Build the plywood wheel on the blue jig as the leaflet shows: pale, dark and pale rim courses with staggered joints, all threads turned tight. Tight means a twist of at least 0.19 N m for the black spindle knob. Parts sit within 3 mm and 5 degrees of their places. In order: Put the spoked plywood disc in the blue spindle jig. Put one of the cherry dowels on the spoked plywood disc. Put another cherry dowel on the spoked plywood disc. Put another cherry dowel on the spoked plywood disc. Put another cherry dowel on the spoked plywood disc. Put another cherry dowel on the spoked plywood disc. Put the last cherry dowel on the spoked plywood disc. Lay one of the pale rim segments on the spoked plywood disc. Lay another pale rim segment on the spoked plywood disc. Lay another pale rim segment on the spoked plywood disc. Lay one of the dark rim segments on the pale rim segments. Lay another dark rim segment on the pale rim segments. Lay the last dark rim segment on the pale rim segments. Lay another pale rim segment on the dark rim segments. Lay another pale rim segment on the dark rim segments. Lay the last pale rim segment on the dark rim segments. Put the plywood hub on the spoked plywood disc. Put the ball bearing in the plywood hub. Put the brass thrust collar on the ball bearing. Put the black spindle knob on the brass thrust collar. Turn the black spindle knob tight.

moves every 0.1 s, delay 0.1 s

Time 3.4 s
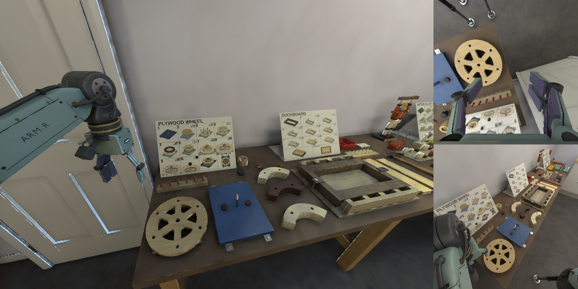C529 R436575333500600499401500515084e416549253

R528529529501524499500e500517532
R521543521500524499500e495526522
R513551513501523500500e494522509
R508554508501521500500e495515500
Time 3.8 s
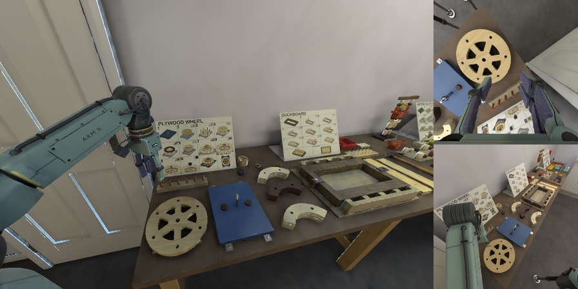C529 R448586346500600499413500549056e416555267

R504553504501518500500e493520498
R502549502501515499500e492526499
R501538501500510499500e494522499
R500525500500505500500e497514500
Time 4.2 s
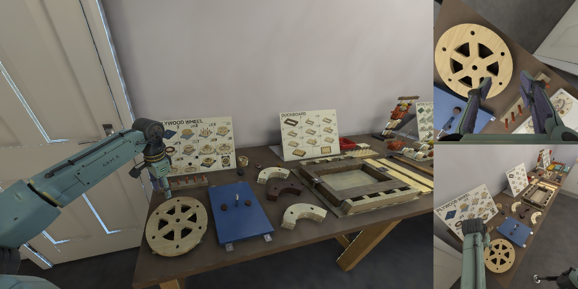C529 R451609348500600500430500571056e413564267

R500513500e498507499
hold
hold
hold
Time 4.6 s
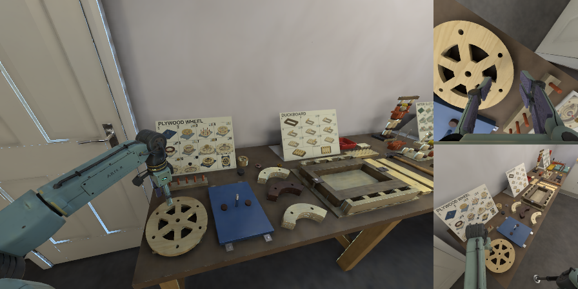C529 R451616348500600500433500574056e413568267

hold
R500509499
R499517499
R499519499
R499516500
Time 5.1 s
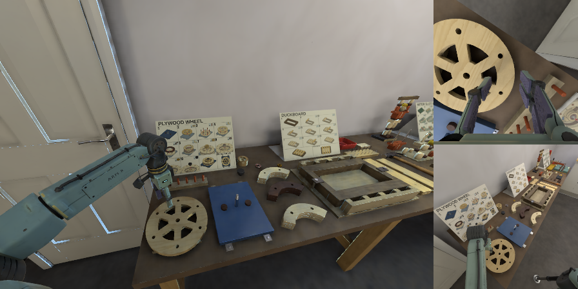C529 R451620348500600500433500574056e412570267

R500513500
R500511500
R500507499
Re500499499
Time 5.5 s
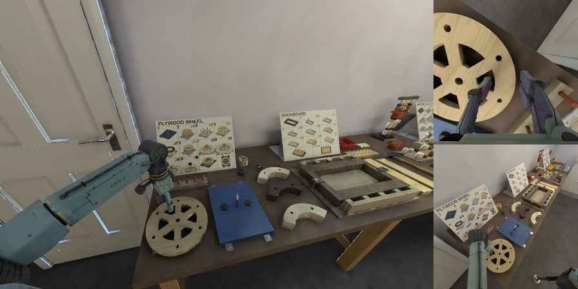C529 R450626348500600500433500574056e411573267

hold
R500499500500500500475
hold
hold
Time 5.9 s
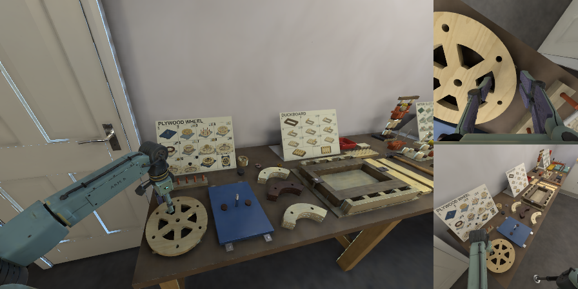C529 R450627348500600500433500574053e411573267

hold
hold
hold
hold
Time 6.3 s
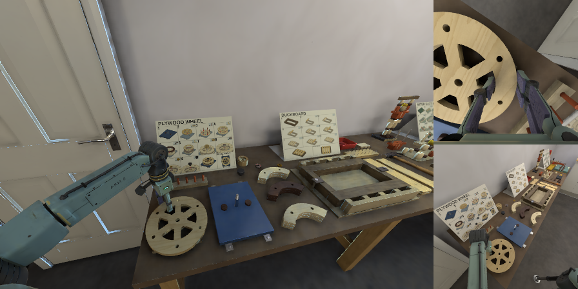C529 R450626348500600500433500574041e411573267

hold
hold
hold
R500488501
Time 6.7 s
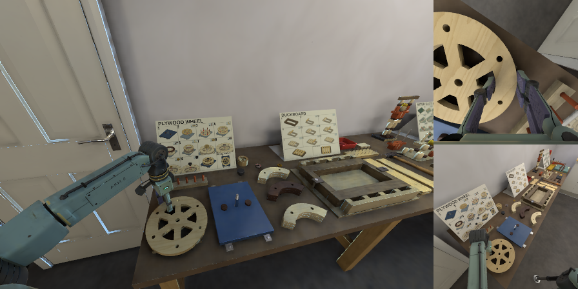C529 R450626348500600500433500574040e411573267

R501475501
R507464502e505480505
R515459504e508477511
R527465508e511479519
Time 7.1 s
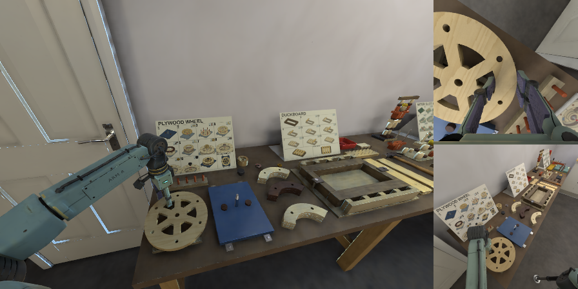C529 R452617348500600500433500574040e412568267

R538475511e514483527
R545487513e516487531
R546495514e517492532
R548498515e519494534
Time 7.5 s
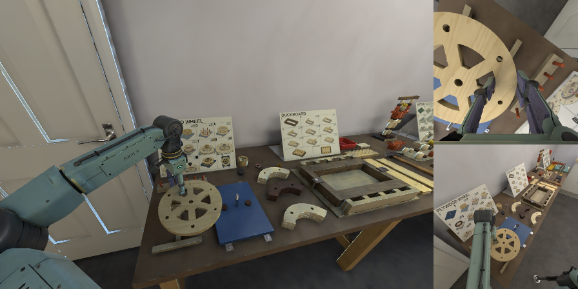C529 R466606353499600500433499574040e418560278

R548499515e521495534
R549499514e524494534
R547500514e525495532
R545500513e526497531
